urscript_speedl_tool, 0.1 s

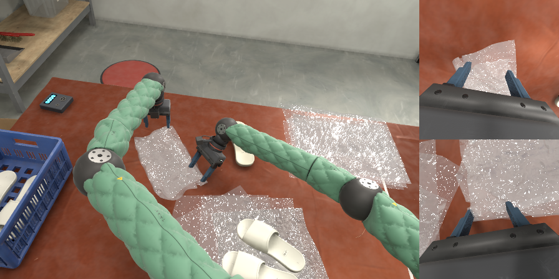R 20 987 772, -47 81 -33, -58 -1 81, 72. L -154 920 958, 2 100 5, 100 -2 0, 77. Camera 1004, 5 72 69, 100 -7 0

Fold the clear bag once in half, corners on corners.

speedl(in_tool([0.000, 0.000, 0.000, 0.00, 0.00, 0.00]), a=5) # right
rq_move(89) # right
speedl(in_tool([0.031, -0.003, 0.112, 0.05, 0.03, -0.52]), a=5) # left
rq_move(84) # left
